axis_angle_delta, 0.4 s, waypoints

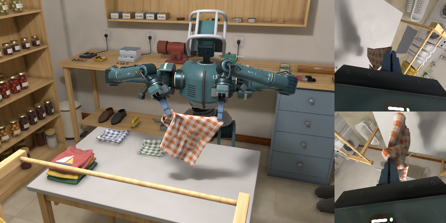R 533 -104 1120, 48 52 -71, -86 14 -48, 3. L 533 105 1117, 56 -3 -83, 83 1 56, 2. Base. Camera 1687 145 1661, -89 -20 -41, -21 98 -2

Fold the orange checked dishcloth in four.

right position: 0.1 0.0 -0.1; rotation: -0.11 0.98 -0.15 0.1; gripper: 0.5
left position: 0.0 0.0 0.0; rotation: 0.14 0.24 0.96 0.3
base: 0.0 0.0 0.0
